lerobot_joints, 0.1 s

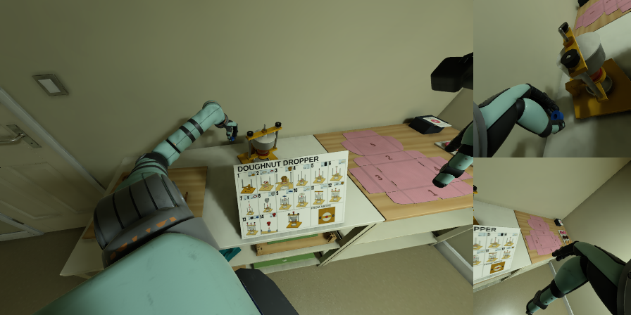R joints 137 46 -92 107 -110 92 -118, 406 10 482, 0 0 -100, 100 0 0, 81, tips 13 -10 103, 18 89 104, 3 90 105. L joints 3 62 19 91 78 -84 35, 426 590 195, -1 0 -100, -95 -31 0, 15, tips 13 -24 104, 17 -52 105, 4 -53 105. Torso joints 321. Base. Head 52 41. Camera 71 69 655, 42 59 -69, 79 -61 -4
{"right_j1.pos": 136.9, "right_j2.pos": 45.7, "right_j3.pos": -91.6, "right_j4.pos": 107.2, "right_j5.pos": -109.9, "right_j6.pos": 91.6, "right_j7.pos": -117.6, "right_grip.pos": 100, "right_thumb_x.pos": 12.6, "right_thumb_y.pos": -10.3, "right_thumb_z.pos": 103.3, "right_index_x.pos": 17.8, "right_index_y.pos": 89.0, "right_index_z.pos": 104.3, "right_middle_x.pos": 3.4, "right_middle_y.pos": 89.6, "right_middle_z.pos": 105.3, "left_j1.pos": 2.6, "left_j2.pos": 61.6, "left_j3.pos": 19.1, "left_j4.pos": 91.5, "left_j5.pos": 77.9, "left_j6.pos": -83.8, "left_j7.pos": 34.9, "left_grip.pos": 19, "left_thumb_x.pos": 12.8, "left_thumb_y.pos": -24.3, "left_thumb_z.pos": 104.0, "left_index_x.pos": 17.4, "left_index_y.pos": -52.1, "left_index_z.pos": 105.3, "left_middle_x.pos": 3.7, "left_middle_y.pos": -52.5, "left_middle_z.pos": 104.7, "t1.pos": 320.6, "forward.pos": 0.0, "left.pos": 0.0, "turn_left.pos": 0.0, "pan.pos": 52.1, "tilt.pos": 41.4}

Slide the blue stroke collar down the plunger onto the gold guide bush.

{"right_j1.pos": 137.0, "right_j2.pos": 45.8, "right_j3.pos": -91.6, "right_j4.pos": 107.1, "right_j5.pos": -109.8, "right_j6.pos": 91.7, "right_j7.pos": -117.6, "right_grip.pos": 100, "right_thumb_x.pos": 12.6, "right_thumb_y.pos": -10.3, "right_thumb_z.pos": 103.3, "right_index_x.pos": 17.8, "right_index_y.pos": 89.0, "right_index_z.pos": 104.3, "right_middle_x.pos": 3.4, "right_middle_y.pos": 89.6, "right_middle_z.pos": 105.3, "left_j1.pos": 11.8, "left_j2.pos": 63.7, "left_j3.pos": 13.4, "left_j4.pos": 89.7, "left_j5.pos": 78.9, "left_j6.pos": -88.3, "left_j7.pos": 40.2, "left_grip.pos": 1, "left_thumb_x.pos": 13.5, "left_thumb_y.pos": -31.5, "left_thumb_z.pos": 102.0, "left_index_x.pos": 17.1, "left_index_y.pos": -47.4, "left_index_z.pos": 104.0, "left_middle_x.pos": 3.8, "left_middle_y.pos": -50.3, "left_middle_z.pos": 103.9, "t1.pos": 320.0, "forward.pos": 0.0, "left.pos": 0.1, "turn_left.pos": 0.0, "pan.pos": 52.1, "tilt.pos": 41.4}
